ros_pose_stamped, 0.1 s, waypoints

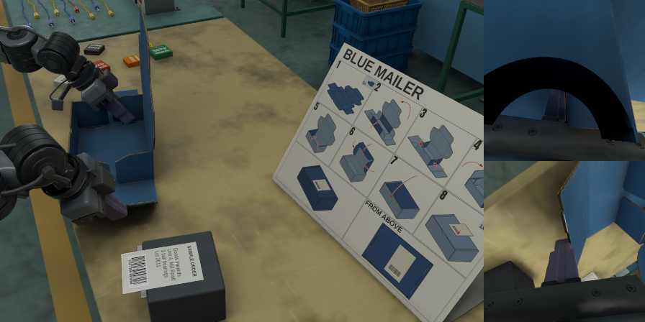R 609 -270 914, 40 33 -86, -2 94 35, 0. L 629 108 871, 57 1 -83, -2 100 0, 7. Base. Camera 691 -920 1489, 16 78 -60, 98 -20 0
right_pose: {position: {x: 0.6091, y: -0.2704, z: 0.9137}, orientation: {x: 0.027, y: 0.963, z: 0.175, w: 0.204}}
right_gripper: {position: 0.0000}
left_pose: {position: {x: 0.6287, y: 0.1081, z: 0.8708}, orientation: {x: -0.011, y: 0.955, z: 0.002, w: 0.296}}
left_gripper: {position: 0.0066}
base: {forward: 0.0000, left: 0.0000, turn_left: 0.000}

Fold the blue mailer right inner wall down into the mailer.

right_pose: {position: {x: 0.6072, y: -0.2502, z: 0.9156}, orientation: {x: 0.030, y: 0.960, z: 0.193, w: 0.201}}
left_pose: {position: {x: 0.6241, y: 0.1110, z: 0.8597}, orientation: {x: -0.011, y: 0.954, z: 0.002, w: 0.300}}
left_gripper: {position: 0.0000}
base: {forward: 0.0000, left: 0.0001, turn_left: 0.000}
